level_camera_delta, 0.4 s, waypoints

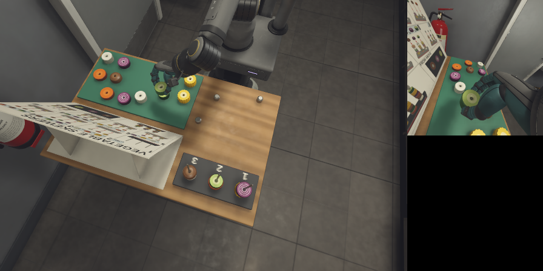R -127 572 371, -28 92 -27, -69 0 72, 35, tips 13 14 104, 18 62 105, 4 62 105. Base. Camera 690, 1 94 34, 100 -1 0

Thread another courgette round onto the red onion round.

R561470443500461500485t501514497i500491498m500494498 B500500500
